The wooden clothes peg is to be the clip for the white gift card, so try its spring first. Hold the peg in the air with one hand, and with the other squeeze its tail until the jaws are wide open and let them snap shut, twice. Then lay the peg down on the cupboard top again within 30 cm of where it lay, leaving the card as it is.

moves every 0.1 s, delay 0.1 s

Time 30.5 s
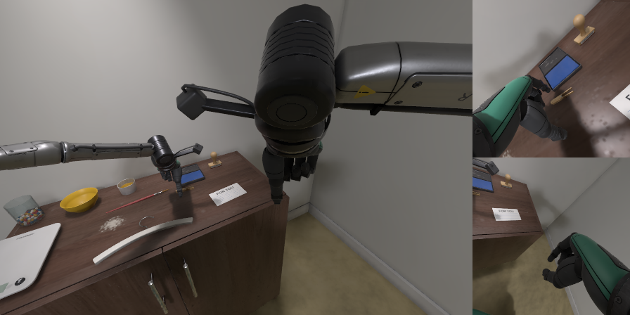C529 R515551312500600500533500594010t515529624i516565625m506544574r490540566l479539560e587513261 L441602385501600497531497405059t515504624i515403626m506456574r490460566l478461559e402523297

L500499499
hold
L502505500
L504511500
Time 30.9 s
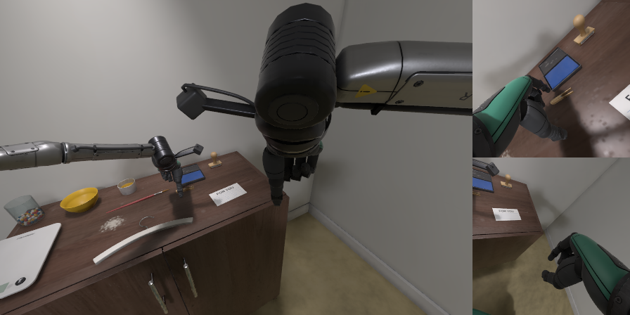C529 R515550312500600500533500594012t515528624i516566625m506544575r490540566l479539560e587513261 L441602385501600497531497405059t515504624i515403626m506456574r490460566l478461559e402523297

L505514500
L504514500
L502511500
L501509499
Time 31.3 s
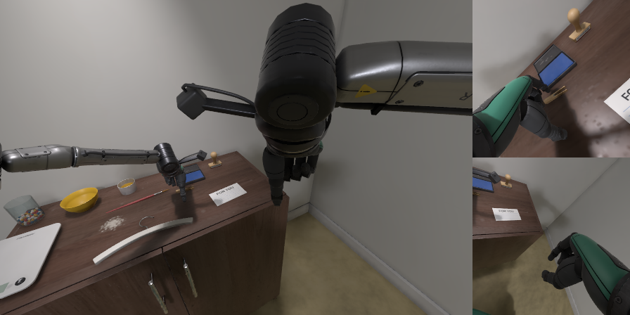C529 R515550312500600500533500594012t515528624i516566625m506544575r490540566l479539560e587513261 L443608385501600497531497405059t515504624i515403626m506456574r490460566l478461559e404525299

L501505498e501499501
L501502496e501496500
Re500498499 L502500493e500494498
L504499490
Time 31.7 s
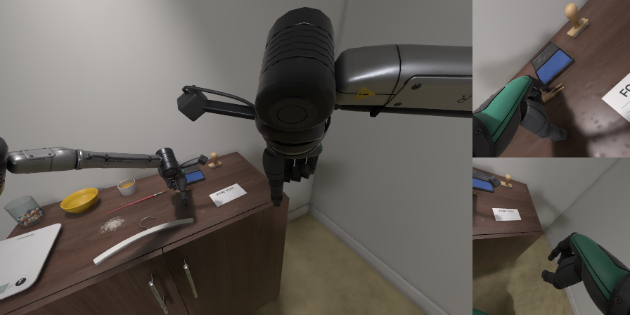C529 R515551312499600500533500594012t515528624i516566625m506544575r490540566l479539560e587513261 L443610384501600497531497405059t515504624i515403626m506456574r490460566l478461559e405525299

L504500489
L504499489
L503500490
L502500492
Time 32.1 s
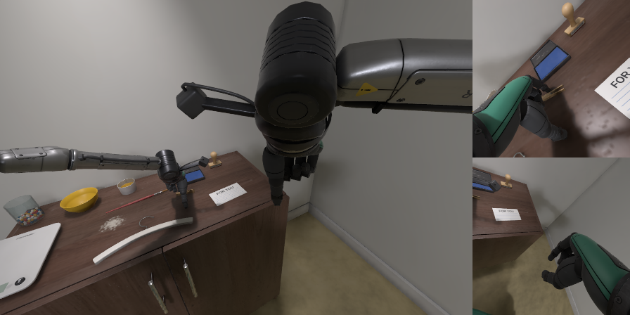C529 R515550312499600500533500594012t515528624i516566625m506544575r490540566l479539560e587512260 L445610379501600497531497405059t515504624i515402626m506456574r490460566l478461559e403523297

L501500495
hold
hold
L499499504500501500500t500496500i501502500
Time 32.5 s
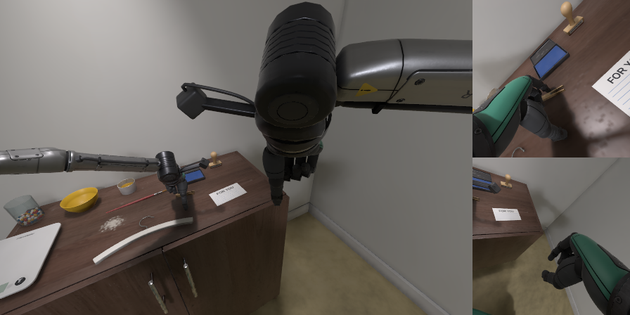C529 R515550312499600500533500594012t515528624i516566625m506544575r490540566l479539560e587512260 L445610378501600497531497405059t515504624i515402626m506456574r490460566l478461559e402523297

L498499508501502500500t500492499i500508499
L497500509501502500500t500489494i500511494
L497500508501502500500t500488487i500511489
L497499508502503501500t500489484i501511483
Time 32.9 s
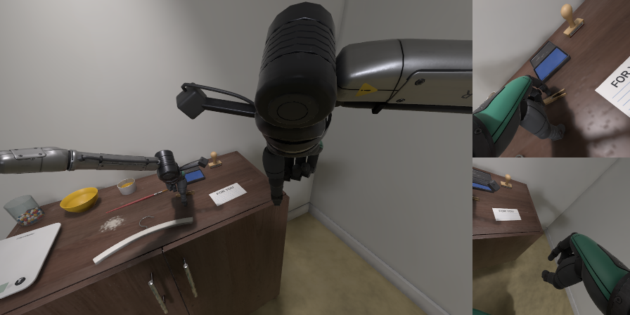C529 R515550312499600500533500594012t515528624i516566625m506544575r490540566l479539560e587512260 L444610381501600498529498404043t516493621i515414622m506456574r490460566l478461559e403523298

L498499507502503501500t500491488i501510488
L498500506502503500500t501488494i501510494
L498500506502502500500t501490498i501510499
L498500506502502500500t502490499i501506499
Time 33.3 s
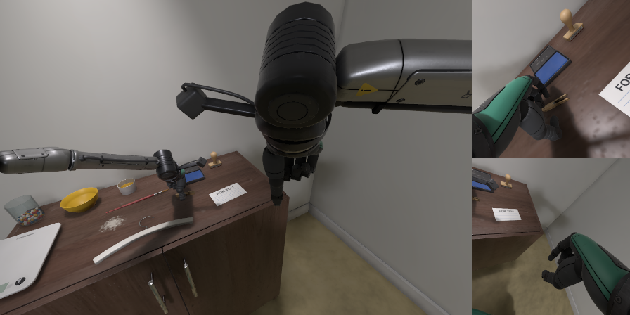C529 R515550312499600500533500594012t515528624i516566625m506544575r490540566l479539560e587512260 L443610385500600501525501403020t516477607i517429608m506456574r490460566l478461559e403524298

L498499505501503501500i501505500
L498500503501503501500t499504499i500502499
L499500502502502500500t500498498i502510497m500500498r500500498l501500498
L499501501501502500500t500501500i500502500m500500501r501500500l501500500
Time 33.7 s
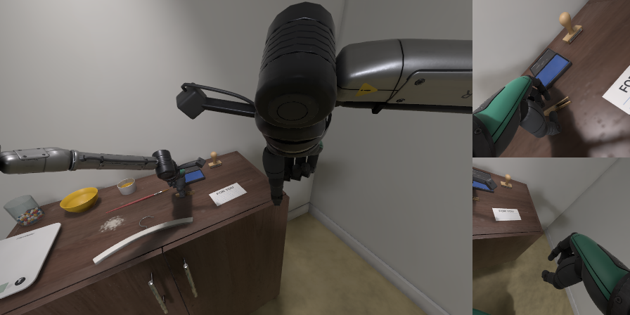C529 R515550312499600500533500594012t515528624i516566625m506544575r490540566l479539560e587512260 L442610387499600503521503402014t517475606i518435607m506456574r490460566l478461559e403524298

L500502501t501498501m500500501r500500501
L500503501501501500500t500500501i500499501m500500501r500500501l500500501
L500504500t500493498i501508497m500500497r499500498l500500499
L500506499t500498500i500499500m500500499r499500500l500500501
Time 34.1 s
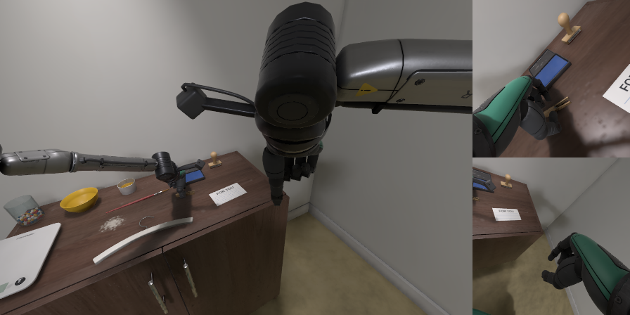C529 R515550312499600500533500594012t515528624i516566625m506544575r490540566l479539560e587512260 L442611387499600504519504402009t517471606i518438607m506456574r490460566l479461559e403525298

L500507499m500500501r500500501
L500507500t500502501r500500501l500500501
L500507500
L500505500
